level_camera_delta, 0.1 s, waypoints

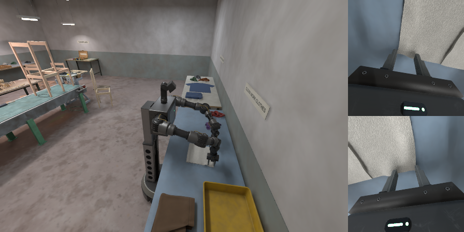R 398 1145 1018, 0 100 0, 97 0 -25, 46. L 464 1145 1273, 0 100 0, -97 0 25, 46. Base. Camera 1180, 1 50 86, 100 -2 0

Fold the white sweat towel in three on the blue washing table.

R498501501500500500500 L498501500500500500500 B500500500
